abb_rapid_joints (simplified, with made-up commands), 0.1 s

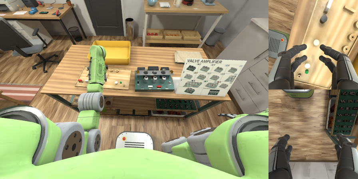R joints 71 -12 72 57 112 158 39, 217 -594 868, 0 0 -100, 100 3 0, 126, tips 18 -74 147, 18 74 147, -18 74 147, -18 -74 147. L joints 5 4 76 27 121 133 -40, 568 286 882, 1 18 -98, 95 29 7, 35, tips 18 25 147, 18 -26 146, -18 -26 147, -18 26 146. Torso joints 649. Base. Camera 100 1 1480, 52 2 -86, 4 -100 0
T_ROB_R: MoveAbsJ [71.1,-11.9,71.6,56.7,111.7,157.5,38.8], v10, fine, tool0;
T_ROB_R: g_MoveTo 126.1;
T_ROB_R: Set_thumb [18.4,-73.9,146.7];
T_ROB_R: Set_index [18.4,73.7,146.7];
T_ROB_R: Set_middle [-18.4,73.7,146.7];
T_ROB_R: Set_ring [-18.4,-73.7,146.7];
T_ROB_L: MoveAbsJ [5.4,3.8,76.4,27.0,120.6,133.1,-39.8], v10, fine, tool0;
T_ROB_L: g_MoveTo 35.2;
T_ROB_L: Set_thumb [18.4,25.4,146.9];
T_ROB_L: Set_index [18.4,-25.8,146.2];
T_ROB_L: Set_middle [-18.4,-26.0,146.6];
T_ROB_L: Set_ring [-18.4,25.9,146.4];
Set_torso [649.2];
Set_base [0.0,0.0,0.0];

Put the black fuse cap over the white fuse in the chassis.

T_ROB_R: Set_index [18.4,73.6,146.7];
T_ROB_R: Set_middle [-18.4,73.6,146.7];
T_ROB_R: Set_ring [-18.4,-73.6,146.7];
T_ROB_L: MoveAbsJ [9.6,6.0,74.2,25.1,122.0,127.8,-49.6], v300, fine, tool0;
T_ROB_L: Set_thumb [18.4,25.5,146.8];
T_ROB_L: Set_index [18.4,-25.9,146.2];
T_ROB_L: Set_middle [-18.4,-25.9,146.7];
T_ROB_L: Set_ring [-18.4,25.8,146.5];
